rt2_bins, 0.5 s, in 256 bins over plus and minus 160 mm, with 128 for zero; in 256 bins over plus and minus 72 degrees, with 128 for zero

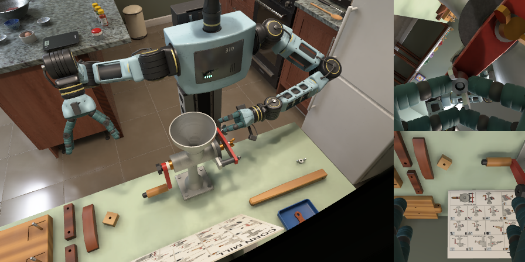R 300 -489 292, 50 0 -87, 0 100 0, 112, tips 19 -66 131, 19 66 131, -19 66 131, -19 -66 131. L 313 -98 181, 0 -100 -2, 64 -1 77, 10, tips 19 14 108, 19 -13 108, -19 -5 107, -19 6 107. Base. Camera 835 -348 832, -62 21 -76, 37 93 -5

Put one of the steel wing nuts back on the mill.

0 128 128 128 128 128 128 0 128 128 128 128 128 128 128 128 128 128 128 128 126 128 115 128 29 127 255 128 128 128 128 128 128 128 128 128 128 128 128 128 128 128
